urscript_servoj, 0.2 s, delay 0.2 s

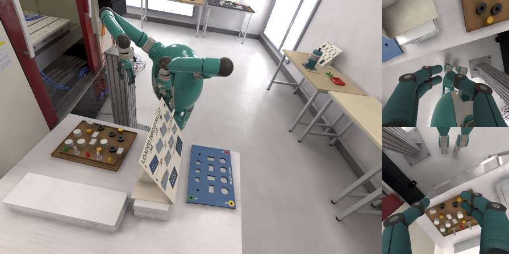R joints 134 59 -98 111 123 -79 -19, 383 -93 305, 0 -1 -100, 0 100 -1, 60, tips 0 -39 145, 12 38 147, -12 38 147. L joints 130 75 -99 126 -62 78 -14, 345 174 275, 0 -1 -100, 10 -99 1, 8, tips 0 11 142, 12 -13 145, -12 -13 145. Torso joints 471. Base. Camera 1113 779 969, -67 -33 -67, -56 81 15
servoj([2.3404, 1.0235, -1.7162, 1.9298, 2.1518, -1.3781, -0.3250]) # right
rq_move(134) # right
set_thumb([0.000, -0.039, 0.145]) # right
set_index([0.012, 0.038, 0.147]) # right
set_middle([-0.012, 0.038, 0.147]) # right
servoj([2.2767, 1.3150, -1.7310, 2.1948, -1.0781, 1.3572, -0.2501]) # left
rq_move(240) # left
set_thumb([0.000, 0.011, 0.142]) # left
set_index([0.012, -0.013, 0.145]) # left
set_middle([-0.012, -0.013, 0.145]) # left
set_torso([0.471])
set_base([0.000, 0.000, 0.0000])

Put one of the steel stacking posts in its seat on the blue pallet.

servoj([2.3414, 1.0276, -1.7158, 1.9340, 2.1515, -1.3778, -0.3242]) # right
rq_move(133) # right
set_thumb([0.000, -0.039, 0.146]) # right
servoj([2.2791, 1.3132, -1.7299, 2.1955, -1.0772, 1.3580, -0.2474]) # left
rq_move(215) # left
set_thumb([0.000, 0.019, 0.146]) # left
set_index([0.012, -0.018, 0.147]) # left
set_middle([-0.012, -0.018, 0.147]) # left
set_base([0.065, 0.000, -0.1350])
